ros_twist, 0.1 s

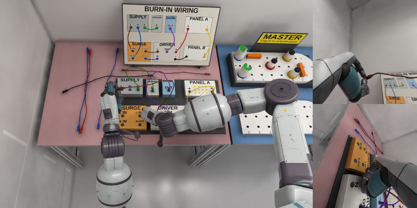R 631 -3 60, 28 -42 -86, 70 70 -11, 1, tips 20 43 153, 32 58 152, 9 72 154. L 704 164 305, 84 -37 -41, -52 -27 -81, 0, tips 25 -44 133, 27 -70 135, 9 -56 78. Base. Camera 216 197 1201, 38 -18 -91, -28 -96 7

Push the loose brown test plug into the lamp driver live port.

right_twist: {linear: {x: -0.005, y: -0.006, z: 0.017}, angular: {x: 0.00, y: 0.00, z: 0.00}}
right_gripper: {position: 0.013}
right_thumb: {thumb_x: 0.010, thumb_y: -0.039, thumb_z: 0.000}
right_index: {index_x: 0.003, index_y: 0.058, index_z: 0.005}
right_middle: {middle_x: 0.000, middle_y: 0.056, middle_z: 0.002}
left_twist: {linear: {x: 0.000, y: 0.000, z: 0.000}, angular: {x: 0.00, y: 0.00, z: 0.00}}
left_gripper: {position: 0.000}
left_thumb: {thumb_x: 0.000, thumb_y: 0.000, thumb_z: 0.000}
left_index: {index_x: 0.000, index_y: 0.000, index_z: 0.000}
left_middle: {middle_x: 0.000, middle_y: 0.000, middle_z: 0.000}
cmd_vel: {linear: {x: 0.000, y: 0.000}, angular: {z: 0.00}}
